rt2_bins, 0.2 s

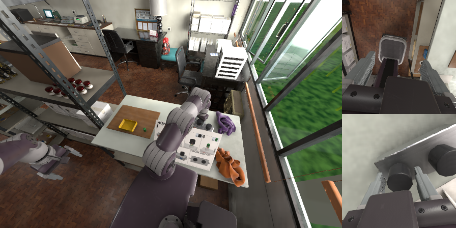R -58 -668 71, 0 1 -100, -89 46 0, 62. L 459 -35 313, 0 0 -100, 0 -100 0, 94. Base. Head -69 52. Camera -32 -75 874, 22 -58 -79, -93 -36 0

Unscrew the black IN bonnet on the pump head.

0 128 128 127 128 128 128 87 128 128 128 128 128 128 0 128 128 128 128 128
